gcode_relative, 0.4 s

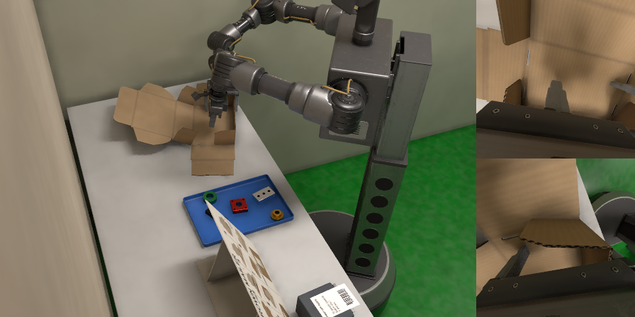R 550 -184 16, -4 11 -99, -97 -25 1, 110. L 549 -35 52, 17 4 -98, 25 -97 0, 0. Base. Camera 85 1541 1370, 16 -72 -68, -97 -23 1

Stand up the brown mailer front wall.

T1 G91 G1 X0.7 Y-0.5 Z0.0 A0.0 B-0.2 C0.0 S110.0
T2 G91 G1 X20.6 Y27.9 Z64.6 A0.7 B-2.9 C-0.1 S40.0
